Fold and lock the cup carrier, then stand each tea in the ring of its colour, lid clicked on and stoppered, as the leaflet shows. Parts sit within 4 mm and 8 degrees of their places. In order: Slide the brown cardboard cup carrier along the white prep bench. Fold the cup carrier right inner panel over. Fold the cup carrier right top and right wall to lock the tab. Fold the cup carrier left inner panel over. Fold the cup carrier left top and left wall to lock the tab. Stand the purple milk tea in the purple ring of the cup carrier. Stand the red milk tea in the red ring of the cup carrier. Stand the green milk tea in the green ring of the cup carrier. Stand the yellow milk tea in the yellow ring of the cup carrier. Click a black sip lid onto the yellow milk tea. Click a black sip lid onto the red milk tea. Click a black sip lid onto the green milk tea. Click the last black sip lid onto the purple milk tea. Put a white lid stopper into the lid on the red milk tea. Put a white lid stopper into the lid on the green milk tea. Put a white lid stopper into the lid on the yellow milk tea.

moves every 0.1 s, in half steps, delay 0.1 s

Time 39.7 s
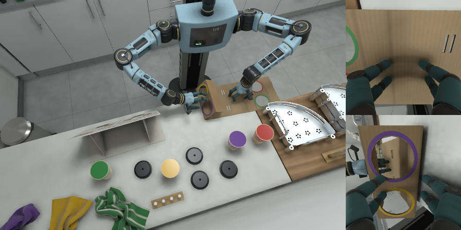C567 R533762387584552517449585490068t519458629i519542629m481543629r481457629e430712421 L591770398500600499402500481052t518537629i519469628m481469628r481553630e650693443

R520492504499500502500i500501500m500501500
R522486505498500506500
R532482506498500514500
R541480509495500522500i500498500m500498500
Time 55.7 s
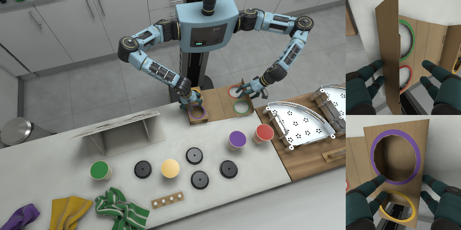C567 R519760381528596504406528482068t519459629i519543629m481543629r481459629e440688416 L594759394447584491417446485072t519543629i519454629m481454629r481543629e663704463

Rt501503501 L464434493497500518500i500508501
Rr500492501 L453434490498500514500m500509501
L439438487i500509501m500510501e489478474
Rt500502501r500491501 L433448488499502510500i500510501e485478466
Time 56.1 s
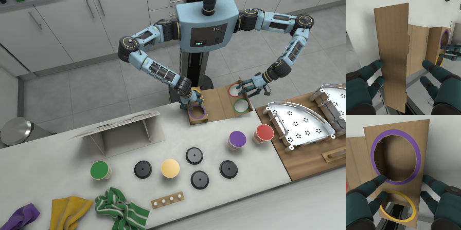C567 R519760381527596504406528482068t519459629i519543629m481543629r481459629e440688416 L590749393440579489422439486072t519543629i519454629m481454629r481543629e663703464

Rt500501501 L445464489m500509500
Rr500491501 Lm500506500
Li500503500
Li500501499m500501500
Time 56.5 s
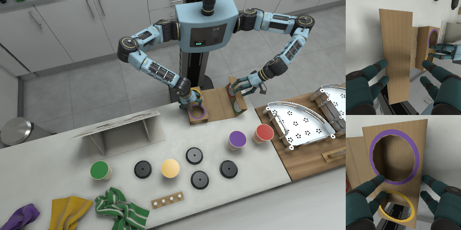C567 R518760381528596504406528482070t519457630i519543629m481543629r481457630e440688416 L582743392438578489424437487064t519543629i519462630m481463629r481543629e661700460

Li500499499m500499500
Rt501503500 Li500498500m500498500
L496500499501500504500i500497500m500497500
R503520503 L476492495498500512500i500496500m500496500
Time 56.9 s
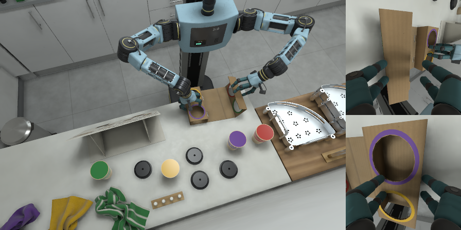C567 R518760381528596505406528482070t519457629i519543629m481543629r481457629e440688416 L582742392437577489424436487065t519543629i519461629m481462629r481543629e661700460

R501518503 L452482492497500524500
R499518502t500503500 L431482487494500534500i500497501m500497501
L419490485494500540500i500497501m500497501
L419504485494500534500
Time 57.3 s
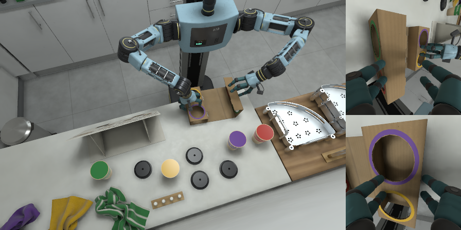C567 R518760380527596505406527482071t519456629i519543629m481543629r481456629e440688416 L575740391429569488432428488068t519543629i519458629m481458629r481543629e661701458

Rt500504501 L428516488496500526500
Rt500505501 L448516492m500498500
Rr500495501 L474510496
Rt500506501 L518498503500498500500m500499500
